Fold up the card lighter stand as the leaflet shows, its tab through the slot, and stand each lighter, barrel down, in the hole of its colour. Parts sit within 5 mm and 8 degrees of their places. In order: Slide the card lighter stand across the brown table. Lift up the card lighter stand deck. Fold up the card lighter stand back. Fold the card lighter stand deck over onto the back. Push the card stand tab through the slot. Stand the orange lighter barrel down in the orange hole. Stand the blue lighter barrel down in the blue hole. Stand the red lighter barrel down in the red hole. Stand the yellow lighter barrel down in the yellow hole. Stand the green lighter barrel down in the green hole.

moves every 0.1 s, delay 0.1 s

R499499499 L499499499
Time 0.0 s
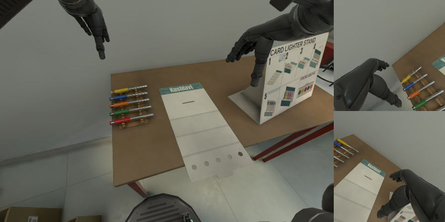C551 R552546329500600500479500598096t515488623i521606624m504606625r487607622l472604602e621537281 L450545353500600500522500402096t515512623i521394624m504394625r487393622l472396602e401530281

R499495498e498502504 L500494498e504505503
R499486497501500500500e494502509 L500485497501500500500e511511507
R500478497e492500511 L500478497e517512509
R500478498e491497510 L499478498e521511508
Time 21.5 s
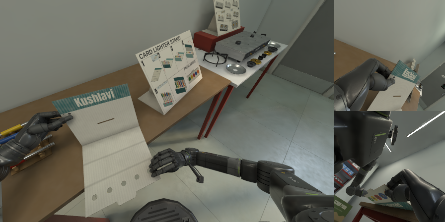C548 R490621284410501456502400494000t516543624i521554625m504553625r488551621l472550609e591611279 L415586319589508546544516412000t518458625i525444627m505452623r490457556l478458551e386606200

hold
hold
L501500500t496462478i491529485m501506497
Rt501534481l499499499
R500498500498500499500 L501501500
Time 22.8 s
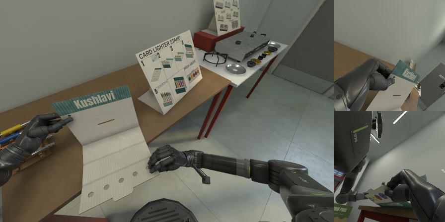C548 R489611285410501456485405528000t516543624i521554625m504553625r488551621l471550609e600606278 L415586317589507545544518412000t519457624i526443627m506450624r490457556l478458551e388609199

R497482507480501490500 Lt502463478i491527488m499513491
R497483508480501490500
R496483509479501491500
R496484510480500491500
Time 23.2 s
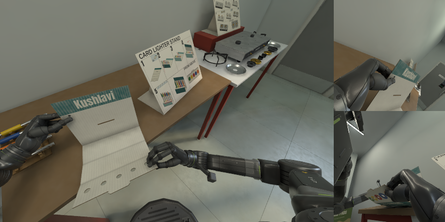C548 R488605288410501456475416549000t516543624i521554625m504553625r488551621l472550609e605602277 L415587317589507545543519412000t521456624i527443628m506450623r490457556l478458551e389609199

R495485510480500491500
R495486511480500490500
R494487512480501490500 Lt498464478m499512493
R494487513480501490500
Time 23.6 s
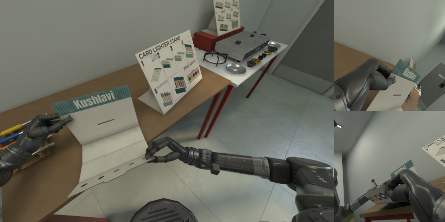C548 R486599292411501455464439570000t516543624i521554625m504553625r488551621l472549609e608598278 L415587317589508545543519412000t522456624i527443628m506451623r490457556l478458551e389609199

R494488513481500491500
R493489513481500491500
R493490514480500491500
R492491514480501490500 Lt497464479
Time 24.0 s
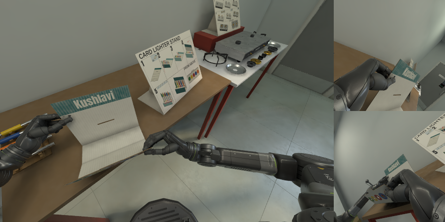C548 R484594296411500455458463583000t516543624i521554625m504553625r488551621l472549609e610594280 L415587317589508545543519412000t522456624i527443628m504451623r490457556l478458551e389609199

R492492515481501490500m500494497r500495497l501500500
R492493515481500490500
R492493515481500491500
R492494516480500490500
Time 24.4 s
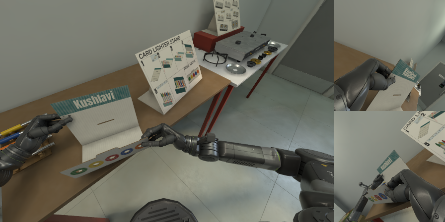C548 R481592302411500455456491589000t516543624i521554625m504553625r487551621l472549609e609592283 L415587317589507545543519412000t522456624i527443628m504451623r490457556l478458551e389609199

R492495515480500490500 Lt496464479
R492496516480500490500
R493498515481500491500
R493499516481500490500
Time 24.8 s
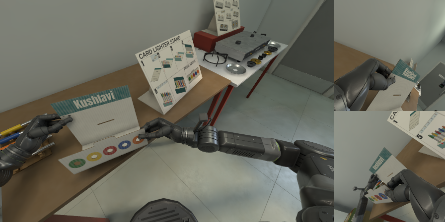C548 R478590307411499455456520588000t515543624i521554625m504553625r487551621l472550609e607588288 L415587317589507545543519412000t521456624i527443628m504451623r490457556l478458551e389609199

R493499516481500490500
R492500516480500490500 Lt495464478i490528487
R493501515480501490500
R493502515481500490500
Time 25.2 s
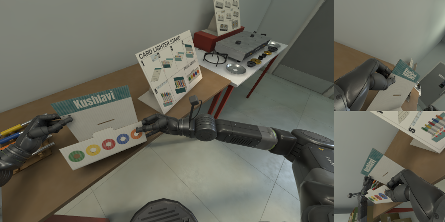C548 R476590313410499456460547579000t515543624i521554625m504553625r487551621l472550609e604584295 L415587317589507545543519412000t521456624i527443628m504451623r490457556l478458551e389609199

R493502515481500490500
R493504514481500490500
R494505513480500490500
R494506513481500491500 Lt494464478m501511494
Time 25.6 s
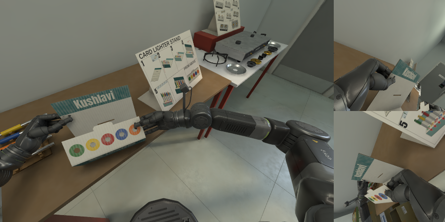C548 R473591318410499456467567566000t515543624i521554625m504553625r487551621l472550609e599581300 L415587317589507545543519412000t521456624i527443628m504451623r490457556l478458551e389609199

R494506513481500491500
R494506512481500490500
R495507511480500490500
R495508511480500490500
